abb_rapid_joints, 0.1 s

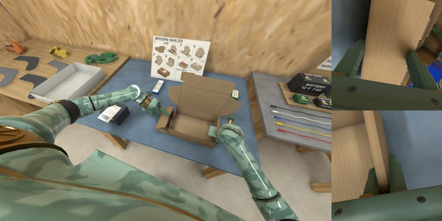R joints 22 18 -40 103 34 -95 68, 484 -127 25, 50 3 -87, 5 -100 -1, 9. L joints 42 47 -58 85 123 -64 31, 462 178 49, 5 -74 -67, 4 -67 74, 64. Torso joints 352. Base. Camera 128 28 599, 55 22 -80, 37 -93 0
T_ROB_R: MoveAbsJ [22.0,18.0,-39.9,103.1,34.3,-95.2,68.3], vmax, fine, tool0;
T_ROB_R: g_MoveTo 9.0;
T_ROB_L: MoveAbsJ [42.1,47.4,-58.0,84.9,122.5,-64.2,31.1], vmax, fine, tool0;
T_ROB_L: g_MoveTo 63.6;
Set_torso [351.6];
Set_base [0.0,0.0,0.0];

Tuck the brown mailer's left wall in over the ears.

T_ROB_R: MoveAbsJ [21.9,18.3,-40.6,101.9,32.7,-92.4,67.9], vmax, fine, tool0;
T_ROB_R: g_MoveTo 0.0;
T_ROB_L: MoveAbsJ [43.8,47.5,-58.9,87.1,121.0,-64.2,34.9], vmax, fine, tool0;
T_ROB_L: g_MoveTo 63.2;
